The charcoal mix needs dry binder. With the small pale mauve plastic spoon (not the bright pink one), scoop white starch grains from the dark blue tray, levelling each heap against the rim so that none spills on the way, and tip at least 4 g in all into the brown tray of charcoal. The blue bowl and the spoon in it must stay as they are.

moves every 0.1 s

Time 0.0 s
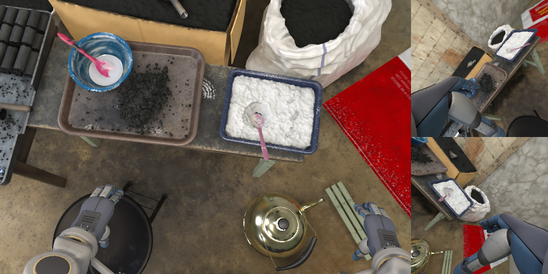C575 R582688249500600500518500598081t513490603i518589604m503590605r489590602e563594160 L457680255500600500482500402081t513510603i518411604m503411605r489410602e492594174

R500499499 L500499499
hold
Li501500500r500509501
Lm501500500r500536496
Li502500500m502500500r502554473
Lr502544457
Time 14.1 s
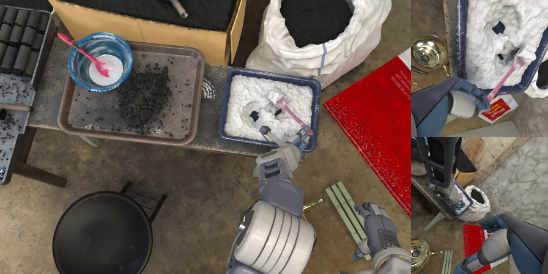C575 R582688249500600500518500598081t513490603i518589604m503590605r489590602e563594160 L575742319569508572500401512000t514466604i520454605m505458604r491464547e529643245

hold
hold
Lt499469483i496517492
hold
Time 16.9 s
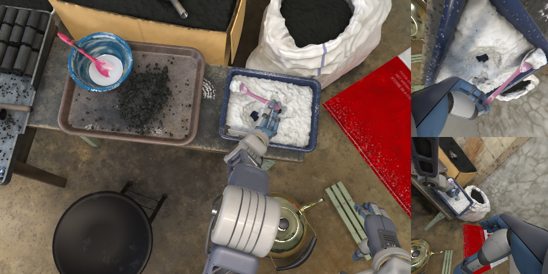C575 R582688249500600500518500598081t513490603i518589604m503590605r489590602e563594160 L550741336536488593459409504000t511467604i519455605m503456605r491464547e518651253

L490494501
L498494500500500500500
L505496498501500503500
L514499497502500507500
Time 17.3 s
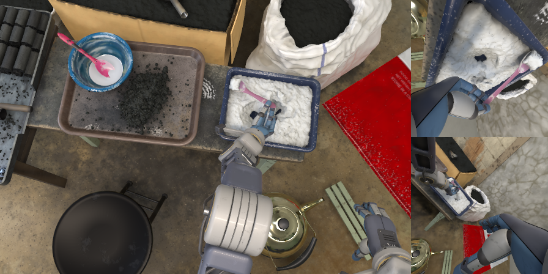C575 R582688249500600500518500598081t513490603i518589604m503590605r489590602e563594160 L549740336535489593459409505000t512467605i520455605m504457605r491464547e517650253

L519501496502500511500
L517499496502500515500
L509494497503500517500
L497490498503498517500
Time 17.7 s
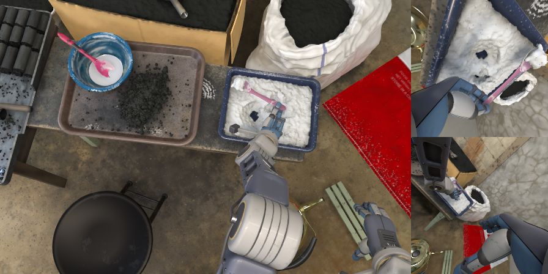C575 R582688249500600500518500598081t513490603i518589604m503590605r489590602e563594160 L555739335538493592478403502000t512468605i520455605m504457605r491464547e528648248

L485489499501496515500e523491484
L471490504500491510500e521495486
L460492508498487505500e518501490
L453494510497484501500e513504494
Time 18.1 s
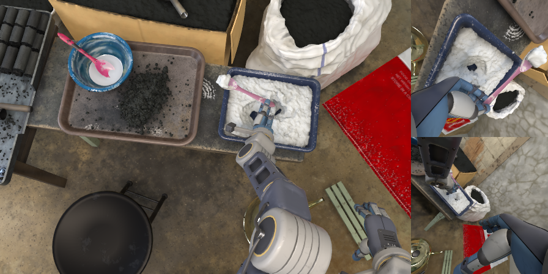C575 R582688249500600500518500598081t513490603i518589604m503590605r489590602e563594160 L544736337527499596493400501000t512468605i520455605m504457605r491464547e536646242

L450492512497484498500e505504499
L451488512497485493500e487495505
L453484510496486488500e466484510
L457481508496489484500e451478512
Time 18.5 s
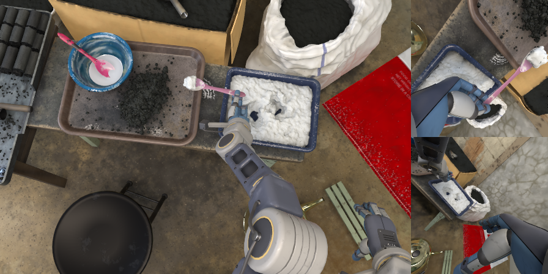C575 R582688249500600500518500598081t513490603i518589604m503590605r489590602e563594160 L523732342506503600483402504000t512468605i520455605m504457605r491464547e531643244

L462480507496492482500e445477510
L469481505497496481500e444480507
L475482503498498481500
L478485502499499481500t500483493m500507497
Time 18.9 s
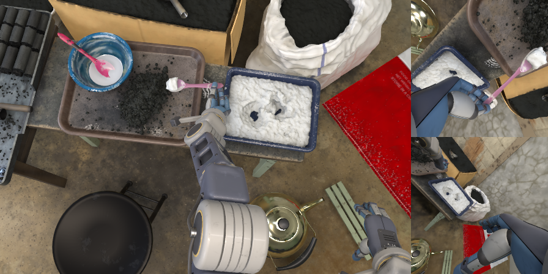C575 R582688249500600500518500598081t513490603i518589604m503590605r489590602e563594160 L509725344499507600457410506000t512468605i520455605m504457605r491464547e509635247

L478488501500500481500
L478490500501500480500e453499502
L478491499501500480500e457502501
L477491499501500480500e464504501
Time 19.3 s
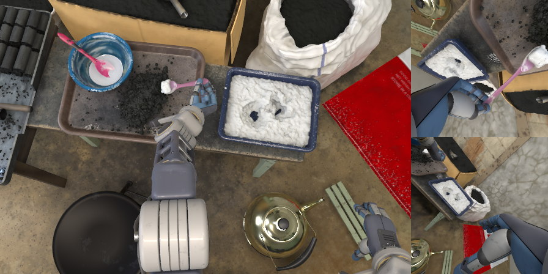C575 R582688249500600500518500598081t513490603i518589604m503590605r489590602e563594160 L499720344500506600433426505000t512467605i520455605m504456605r491464547e490634247

L478491499501500480500
L477490500501499480500
L476491499501499481500
L476492499501500481500
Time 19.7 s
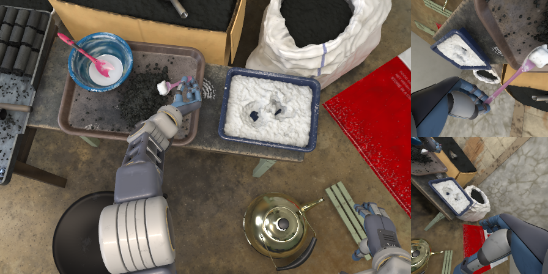C575 R582688249500600500518500598081t513490603i518589604m503590605r489590602e563594160 L489717344500505600414449503000t512467605i520455605m504456606r491464547e477636247

L475493499501500480500
L474494499501499480500
L474496499501499481500
L474497499501500481500
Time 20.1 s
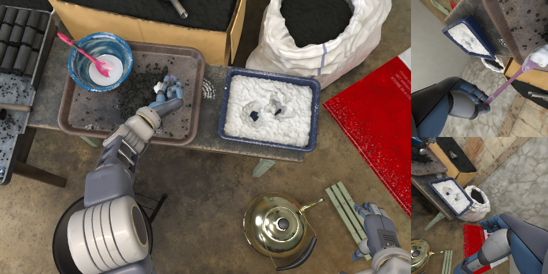C575 R582688249500600500518500598081t513490603i518589604m503590605r489590602e563594160 L479715344501503600403475502000t512467605i520456605m504456606r491464547e465642247

L474499499501500480500i498508496m500509495
L474501499501499480500
L474503498500499480500
L475504498500500481500
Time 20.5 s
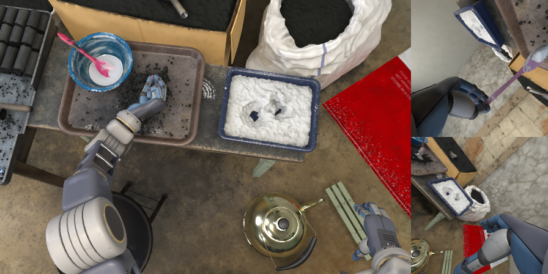C575 R582688249500600500518500598081t513490603i518589604m503590605r489590602e563594160 L469715344501502600400501501000t512467605i520456605m504456605r491464547e454651247

L476506499501500482500
L481505500501500485500
L486504499500500488500
L493502499
